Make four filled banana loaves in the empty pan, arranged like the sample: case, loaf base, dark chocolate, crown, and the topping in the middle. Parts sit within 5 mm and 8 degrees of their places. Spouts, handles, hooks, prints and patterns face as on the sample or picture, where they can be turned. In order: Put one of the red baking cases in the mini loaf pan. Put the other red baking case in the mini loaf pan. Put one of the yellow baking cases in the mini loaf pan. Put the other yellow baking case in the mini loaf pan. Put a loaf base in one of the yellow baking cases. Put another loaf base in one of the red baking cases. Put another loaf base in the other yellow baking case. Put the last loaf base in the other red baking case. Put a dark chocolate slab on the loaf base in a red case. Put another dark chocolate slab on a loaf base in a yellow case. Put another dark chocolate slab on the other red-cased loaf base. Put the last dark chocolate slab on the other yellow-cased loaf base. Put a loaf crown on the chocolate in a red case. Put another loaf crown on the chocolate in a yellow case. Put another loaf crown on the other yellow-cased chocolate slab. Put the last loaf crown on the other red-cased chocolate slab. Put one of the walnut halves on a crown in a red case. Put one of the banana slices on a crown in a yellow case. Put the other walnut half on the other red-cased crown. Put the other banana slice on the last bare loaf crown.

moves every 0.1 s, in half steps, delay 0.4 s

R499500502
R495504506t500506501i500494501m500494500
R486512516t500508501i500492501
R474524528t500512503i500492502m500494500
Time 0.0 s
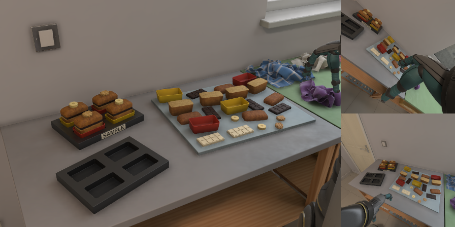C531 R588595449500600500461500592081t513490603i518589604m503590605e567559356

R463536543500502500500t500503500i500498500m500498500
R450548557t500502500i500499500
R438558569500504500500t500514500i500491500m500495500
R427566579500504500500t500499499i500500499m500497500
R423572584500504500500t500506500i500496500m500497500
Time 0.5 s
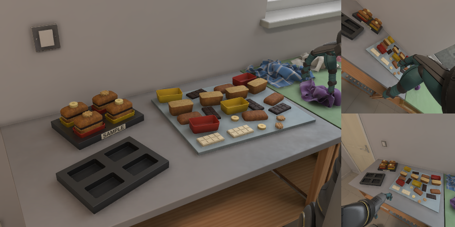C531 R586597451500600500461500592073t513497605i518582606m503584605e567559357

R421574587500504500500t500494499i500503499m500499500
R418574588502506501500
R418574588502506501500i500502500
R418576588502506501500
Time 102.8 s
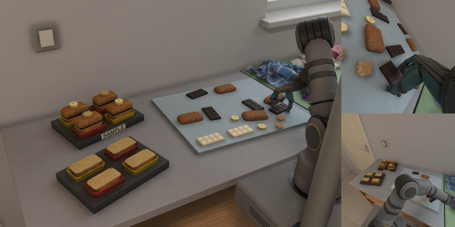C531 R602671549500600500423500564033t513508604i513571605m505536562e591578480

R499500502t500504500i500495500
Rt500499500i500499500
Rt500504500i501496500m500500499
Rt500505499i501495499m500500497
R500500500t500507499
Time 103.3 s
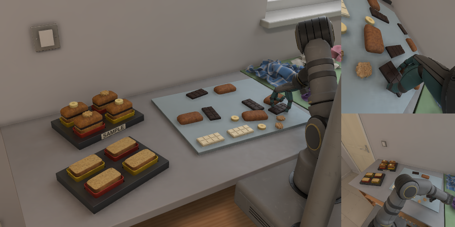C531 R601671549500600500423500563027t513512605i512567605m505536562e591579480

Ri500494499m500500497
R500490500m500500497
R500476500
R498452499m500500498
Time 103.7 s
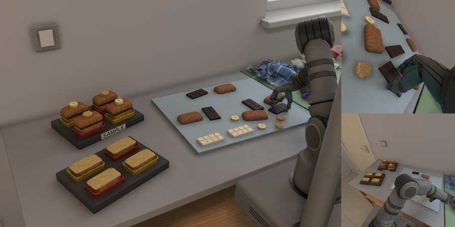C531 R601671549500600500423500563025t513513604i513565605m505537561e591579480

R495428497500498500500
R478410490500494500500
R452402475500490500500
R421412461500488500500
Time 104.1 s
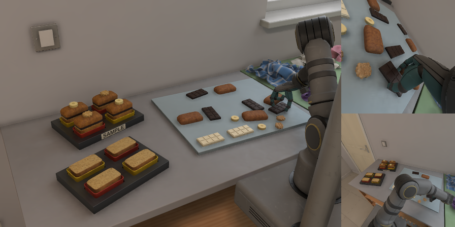C531 R601669549500600500423500563025t513514604i512565605m505537557e591577479

R397430447500486500500
R379454437500484500500
R371474432500482500500
R369486431500480500500
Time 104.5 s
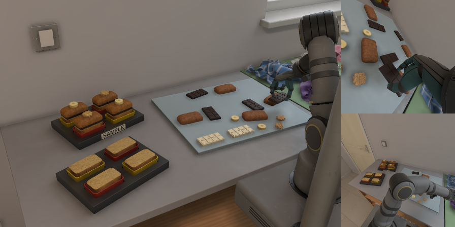C531 R598657548500600500421500561025t513514604i512565605m505537557e590572473

R367494430500480500500
R367498430499480502500
R369500427499482502500
R370500425497482501500
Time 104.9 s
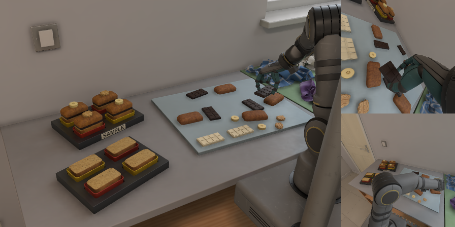C531 R580647538500600501416500555025t513514604i512565605m505537557e589565459

R371498423500484500500
R372498422500486500500
R373498420500488500500
R375500416499490502500
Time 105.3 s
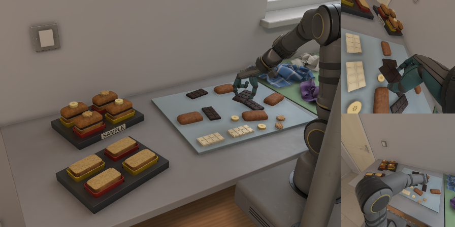C531 R556647525500600500410500544025t513514604i512565605m505537557e590561448

R376498415499492502500
R379500414
R380498412
R382498409500502500500
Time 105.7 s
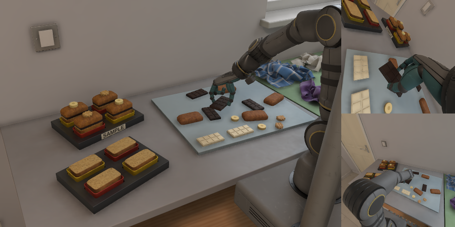C531 R535647512501600500407500537025t513514604i512565605m505537557e589561444

R383498407
R385498403499506502500
R387498403499508502500e452508483
R390498397499510502500
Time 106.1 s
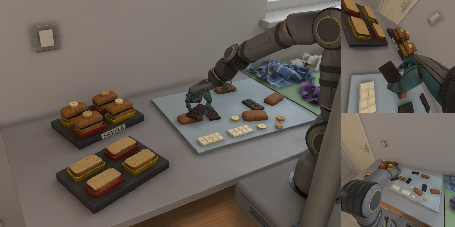C531 R515647498501600500406500534025t513514604i512565605m505537557e586561442

R391498396501512503500
R392498394501512503500
R395498393501512503500
R395500393499512502500
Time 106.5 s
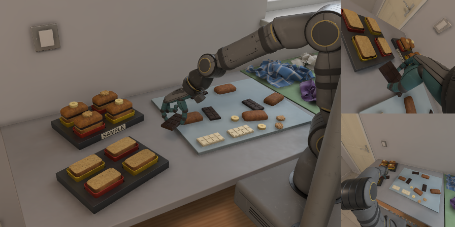C531 R496647482501600500407501537025t513514604i512565605m505537557e579562440

R397502394499514502500
R398510395499512502500
R402520397499512502500
R413532410499510502500
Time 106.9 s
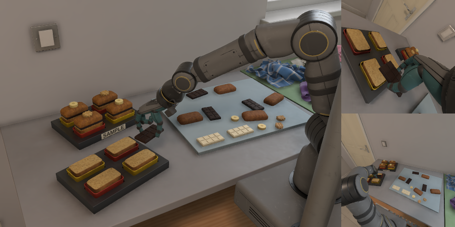C531 R478647465500600500410500543025t513514604i512565605m505537557e568566433

R431546427
R452550450500504500500
R473550471
R488536489
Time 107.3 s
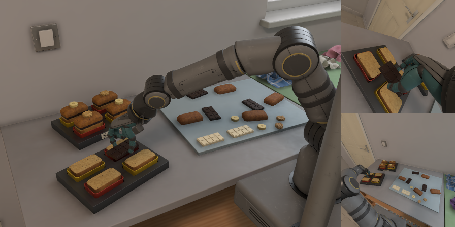C531 R461649447500600500413500549025t513514604i512565605m505537557e556574424

R497522498
R501508503499500502500
R501502503
hold
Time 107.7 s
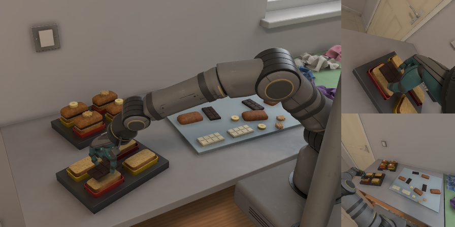C531 R453657439501600500414501552025t513514604i512565605m505537557e549581420

hold
hold
hold
R503498504
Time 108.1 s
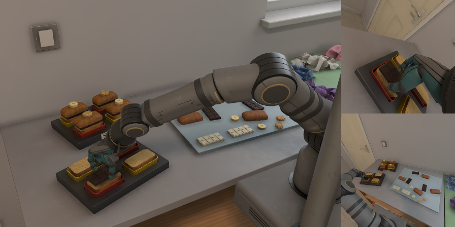C531 R453659439500600500414500552025t513514604i512565605m505537557e549582420

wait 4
R502508501500504500500
R504516500502506501500t501504500i500496500m500500499
R503518499t500501500i500499500
R503512499t500499500i500501500m500500501
Rt500499500i500501500m500500501
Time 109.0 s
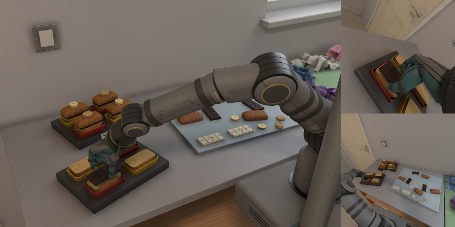C531 R453659439500600500415500552025t513514604i512565605m505537557e549582420

Rt500498500i500502500
Rt500497500i500502500
Rt500495500i500505500m500500501
Rm500500503
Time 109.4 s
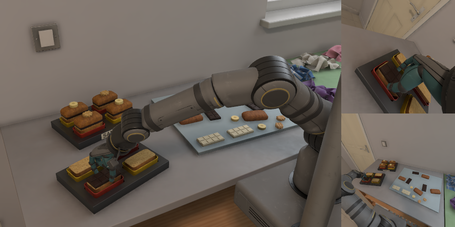C531 R453661439500600501416499554027t513512604i512567605m505537557e548583418

Rm500500504
Ri501501500m500500504
R501490503
R501474503i500499500
R510462515498498499500i500499500m500500501
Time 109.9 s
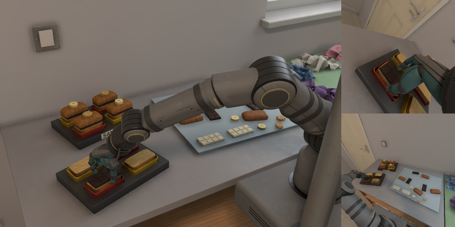C531 R453662439500600501416499554034t513508604i512572605m505536559e548583418

R527456533498494499500
R549460560500490500500
R569470582500484500500
R581480600500480500500
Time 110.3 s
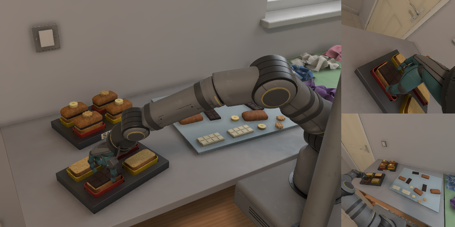C531 R453659439500600501416500554034t512507604i512571605m505536562e549581419

R590488610500476500500
R592494614500474500500
R595496613500472500500
R594498614498470499500
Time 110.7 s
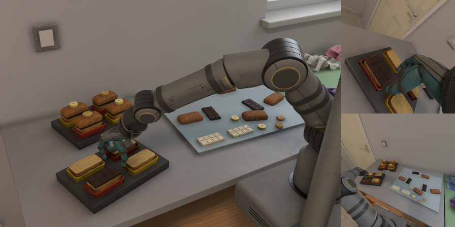C531 R461654448500600500413500548034t512507604i513571605m505536562e554575424

R594498615500468500500
R595498617500466500500e559490574
R595496617500464500500e553496564
R595496617500464500500e546500558
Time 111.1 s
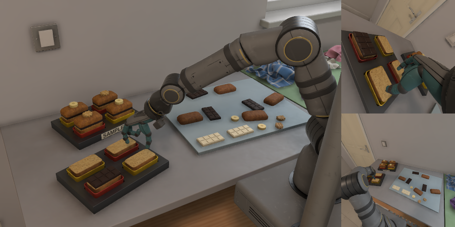C531 R478653468500600500406500533034t512507604i513571605m505536562e568566441

R593496616500464500500
R595498617502464501500
R595500617500466500500
R595500617500466500500
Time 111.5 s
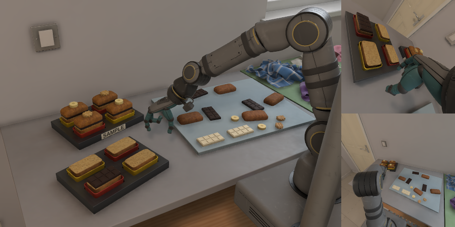C531 R493653487500600500401500514034t512507604i513571605m505536562e577565453

R596500615500468500500
R596502615500470500500
R596504615500472500500
R592510611500474500500
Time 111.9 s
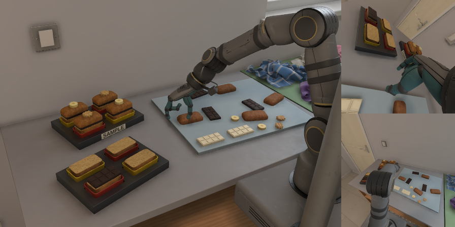C531 R506653503500600500400500497034t512507604i513571605m505536562e581566459

R589518607501478498500
R578530594501482498500
R564540577501486498500
R545544555
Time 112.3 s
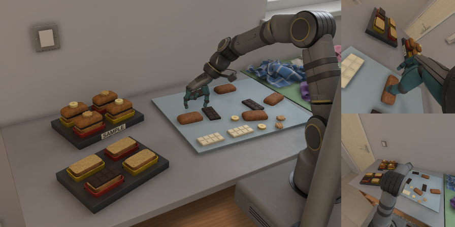C531 R523653524499600500402499478034t512507604i513571605m505536562e585573473

R526544531500496500500
R511532513
R504518505
hold
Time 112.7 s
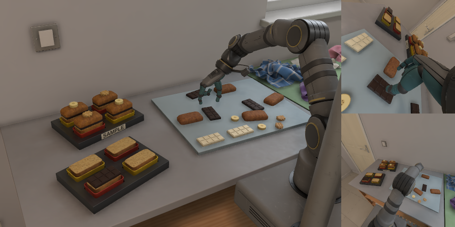C531 R533658537500600500405500470034t512507604i513571605m505536562e587580481

hold
R500500500
hold
hold
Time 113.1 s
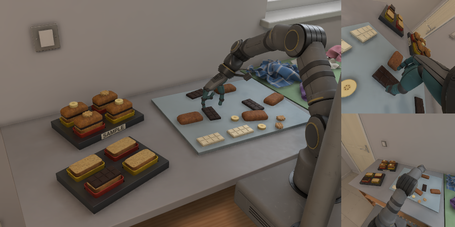C531 R536663540500600500405500469034t512507604i513571605m505536562e587584485

hold
R501500498
hold
hold
R500500500
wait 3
Rt500498501i501503501m500500505
Rt500492501i502509501m499503519
Rt500486500i504512501m498522537
Rt500485498i504512499m498542537
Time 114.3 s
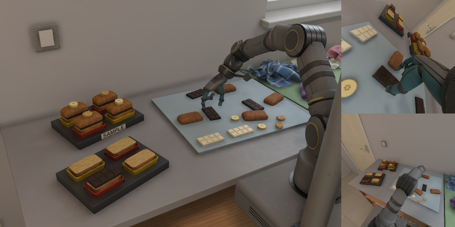C531 R536663540500600500405500469034t512507604i513571605m505536562e587584485

Ri503510498m499550525
Rm500532508
Rm500519500
hold
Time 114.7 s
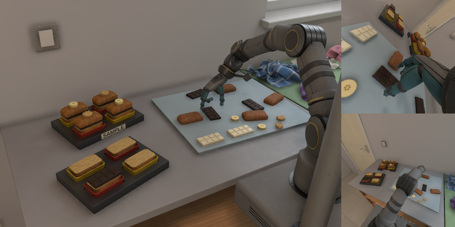C531 R536663540500600500405500469060t512495605i516584606m504552597e587584485

hold
Rm500502500
hold
hold
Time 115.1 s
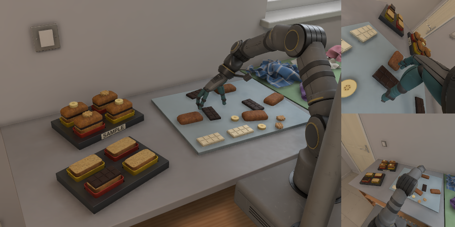C531 R536663540500600500405500469081t512490603i517589604m503588605e587584485

R500502500t500508501i500497501m500496500
R500504500t500514501i500491501m500490500
R500506500t500516501i500489501m500488500
R500506500i501488500m500488500
R500506500i501490500m500489500
R500506500t500503500i500496500m500495500
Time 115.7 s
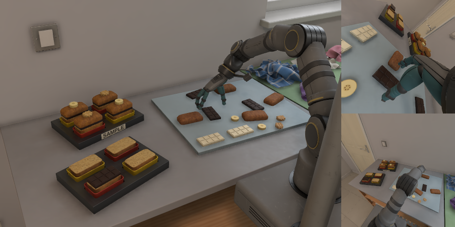C531 R536663539500600500405500469077t512496604i517586605m503586605e587584485

R500506500t500503500m501500500
R500506500t501507500i500498500m501500500
R502506501t501500500i500498500m500498500
R502506501t500502500m500498500
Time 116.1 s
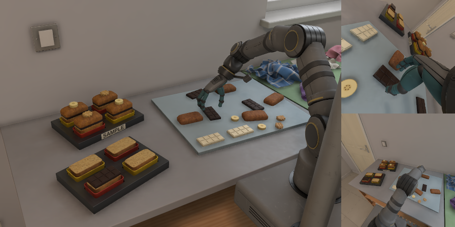C531 R536665539500600500405500469053t512507604i518573605m503573605e587585486

R502508501t500497500m499498500
R500512500
R500520500
R500526500t500503500i500498500m500497500
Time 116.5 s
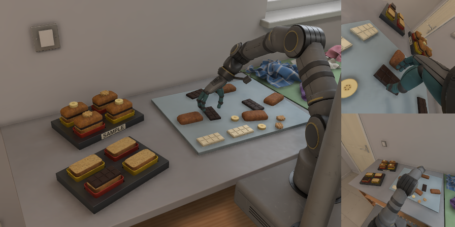C531 R536666539500600500405500469049t513510604i518571605m504572605e587585486

R500524500t500505500i500496500m500495500
R500516500i500495500
Rt500504500i500495500m500495500
Rt500504500i500495500m500495500
